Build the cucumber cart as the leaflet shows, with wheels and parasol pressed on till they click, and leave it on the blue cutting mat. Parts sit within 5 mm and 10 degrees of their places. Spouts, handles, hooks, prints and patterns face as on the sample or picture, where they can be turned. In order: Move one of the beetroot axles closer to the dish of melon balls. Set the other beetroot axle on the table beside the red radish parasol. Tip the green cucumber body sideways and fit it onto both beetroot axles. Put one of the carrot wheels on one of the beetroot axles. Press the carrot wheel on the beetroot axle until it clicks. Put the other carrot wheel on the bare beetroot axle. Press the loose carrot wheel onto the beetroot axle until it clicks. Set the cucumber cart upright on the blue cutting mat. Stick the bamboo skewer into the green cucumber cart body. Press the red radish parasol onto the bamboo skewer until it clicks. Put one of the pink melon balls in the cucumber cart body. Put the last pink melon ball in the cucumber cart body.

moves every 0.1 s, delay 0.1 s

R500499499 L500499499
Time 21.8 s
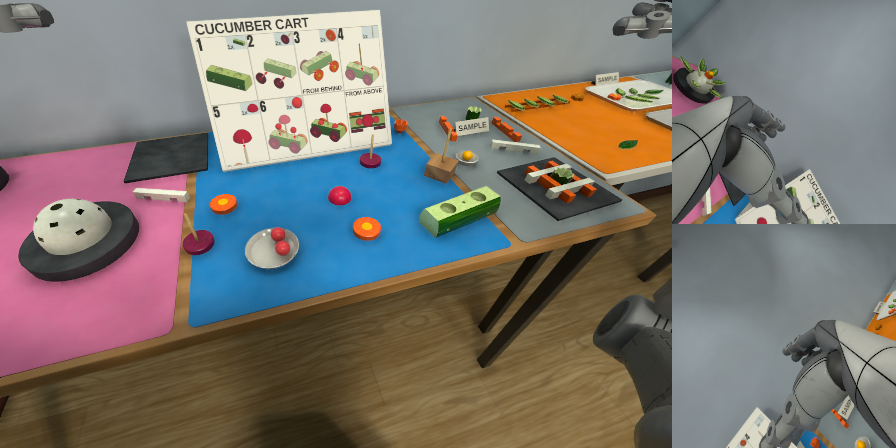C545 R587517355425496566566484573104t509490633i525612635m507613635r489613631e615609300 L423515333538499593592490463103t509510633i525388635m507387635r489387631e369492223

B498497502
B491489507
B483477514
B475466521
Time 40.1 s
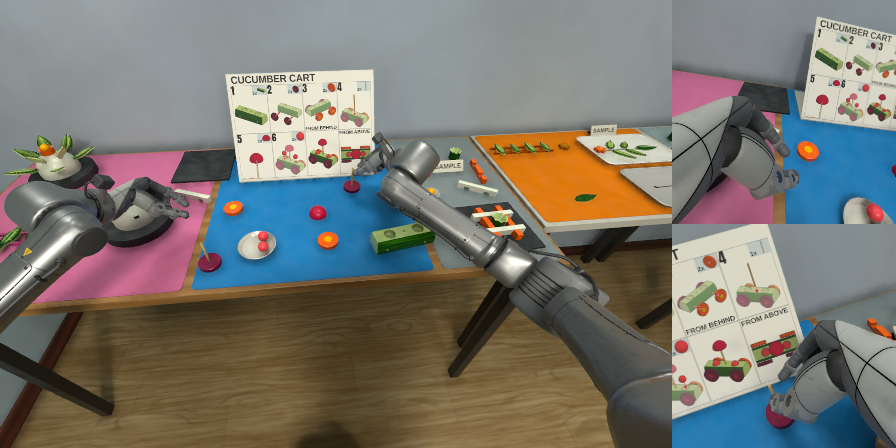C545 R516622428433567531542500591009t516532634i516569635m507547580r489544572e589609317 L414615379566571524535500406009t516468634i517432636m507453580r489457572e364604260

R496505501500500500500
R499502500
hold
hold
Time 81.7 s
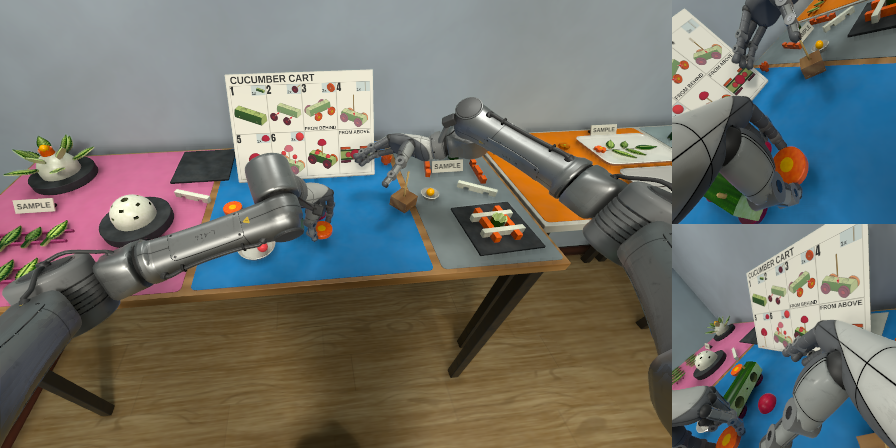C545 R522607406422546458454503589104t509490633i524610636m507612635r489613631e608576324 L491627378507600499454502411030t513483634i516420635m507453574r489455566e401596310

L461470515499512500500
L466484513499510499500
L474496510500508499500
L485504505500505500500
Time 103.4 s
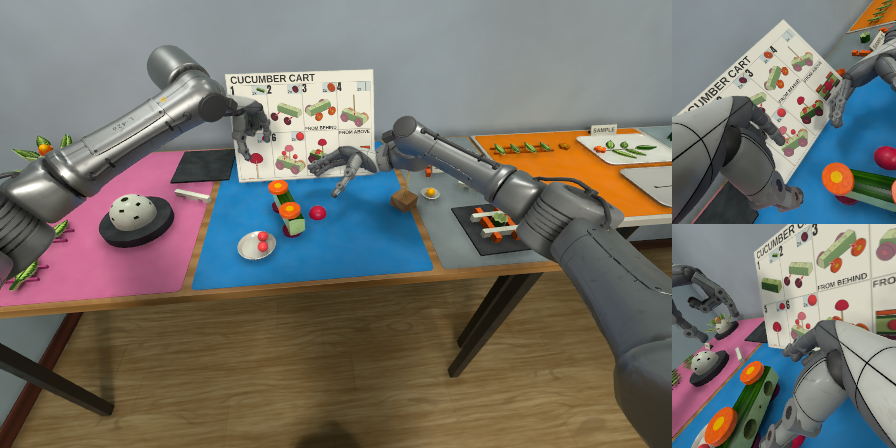C545 R490618409422545457453503588104t509490633i524610636m507612635r489613631e588582332 L454595412510599505459509409039t512487634i516411636m507453580r489457571e391570314

R475524500
R483516500500500500500
R492508499
hold
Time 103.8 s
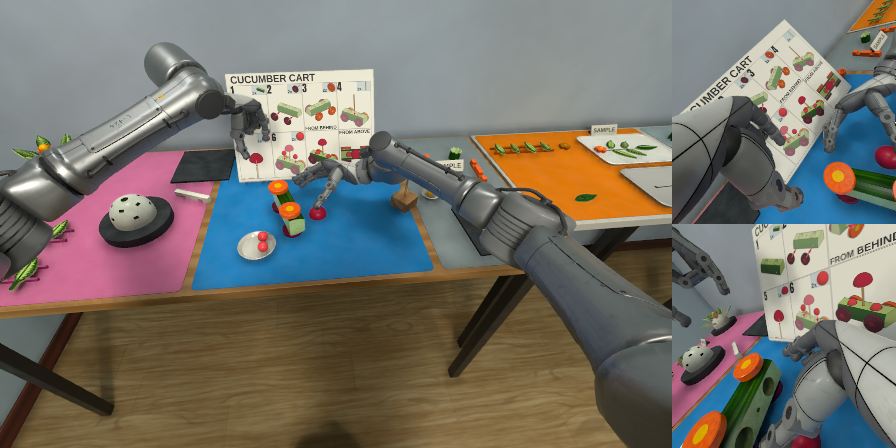C545 R481628409422545457453503588104t509490633i524610636m507612635r489613631e576587333 L454595412510599505459509409039t512487634i516411636m507453580r489457571e391569314

hold
hold
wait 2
R502498498 L501499499
hold
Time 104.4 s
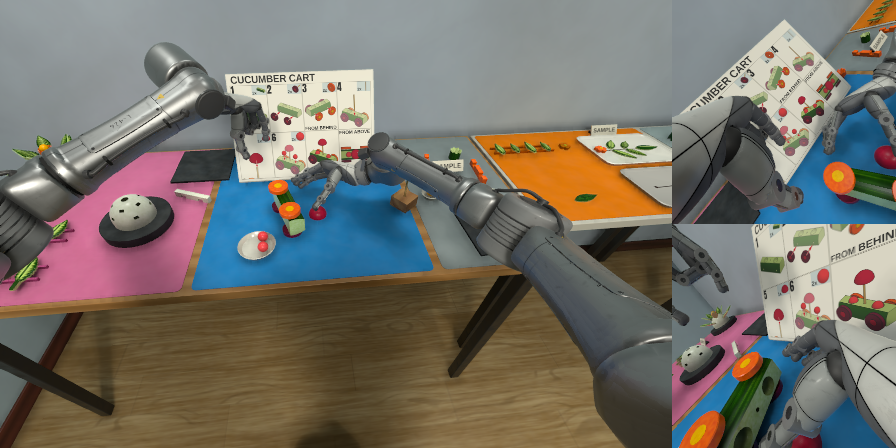C545 R480628409422545457453503588104t509490633i524610636m507612635r489613631e574588333 L453595412510599505459509409039t512487634i516411636m507453580r489457571e391569314

hold
hold
R497501497
R493503495500501501500
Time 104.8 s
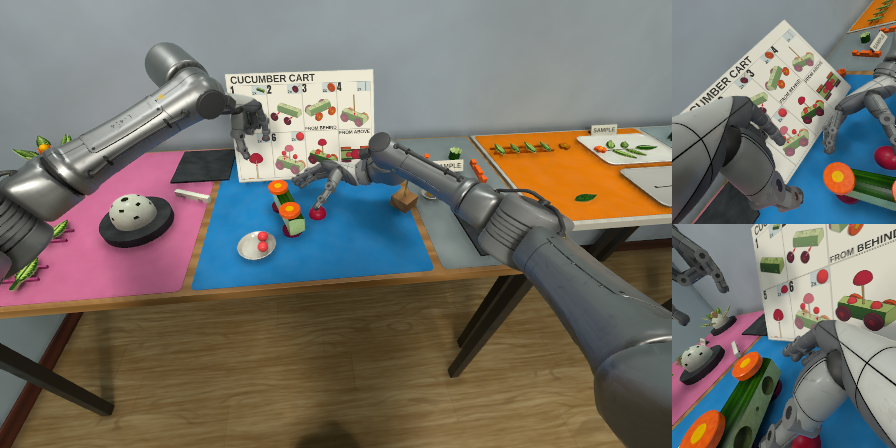C545 R481628409422545457453503588104t509490633i524610636m507612635r489613631e575588333 L454595412510599505459509409039t512487634i516411636m507453580r489457571e391569314

R486505493
R482505491
R481502490e488500502
R483500490
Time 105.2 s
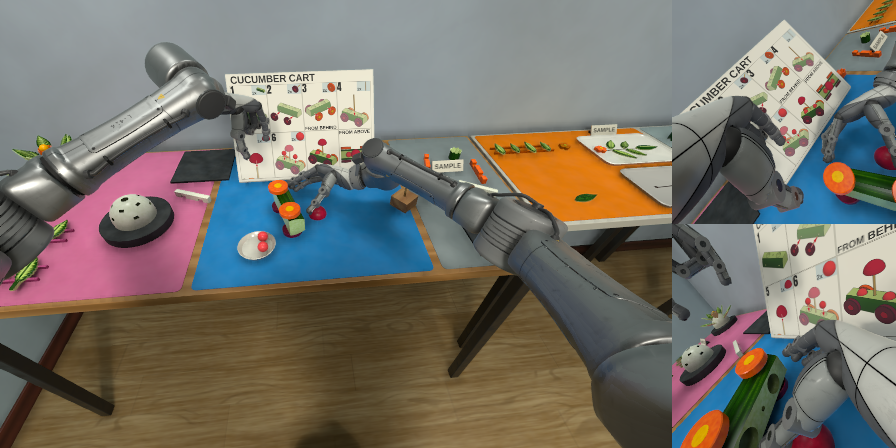C545 R476630407421544458454503589104t509490633i524610636m507612635r489613631e573590332 L454595412510599505459509409039t512487634i516411636m507453580r489457571e391569314

R488498493
R493499495
hold
Ri501502500
